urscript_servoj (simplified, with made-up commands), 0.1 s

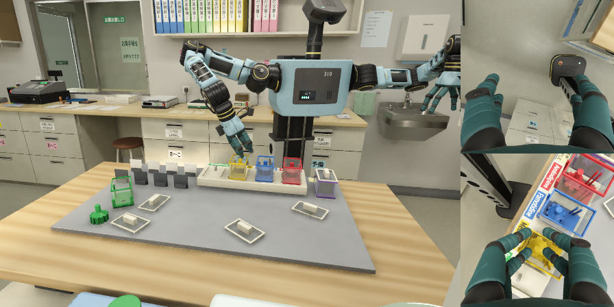R joints 32 114 -49 126 127 -65 -4, 298 -336 979, -7 43 -90, 98 18 1, 16, tips 19 -16 131, 19 16 131, -19 16 131, -19 -17 131. L joints 117 102 -89 125 -78 116 -65, 301 420 1110, 0 0 -100, 0 -100 0, 112, tips 19 66 131, 19 -66 131, -19 -66 131, -19 66 131. Torso joints 719. Base. Camera 1158 -514 1281, -93 14 -34, 15 99 0
right: servoj([0.5511, 1.9873, -0.8510, 2.2047, 2.2151, -1.1344, -0.0630])
right: rq_move(220)
right: set_thumb([0.019, -0.016, 0.131])
right: set_index([0.019, 0.016, 0.131])
right: set_middle([-0.019, 0.016, 0.131])
right: set_ring([-0.019, -0.017, 0.131])
left: servoj([2.0388, 1.7855, -1.5511, 2.1788, -1.3655, 2.0179, -1.1299])
left: rq_move(0)
left: set_thumb([0.019, 0.066, 0.131])
left: set_index([0.019, -0.066, 0.131])
left: set_middle([-0.019, -0.066, 0.131])
left: set_ring([-0.019, 0.066, 0.131])
set_torso([0.719])
set_base([0.000, 0.000, 0.0000])

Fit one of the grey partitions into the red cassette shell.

right: servoj([0.5716, 2.0392, -0.8631, 2.1721, 2.2340, -1.1554, -0.0811])
right: set_middle([-0.019, 0.017, 0.131])
set_base([0.000, 0.000, -0.0002])
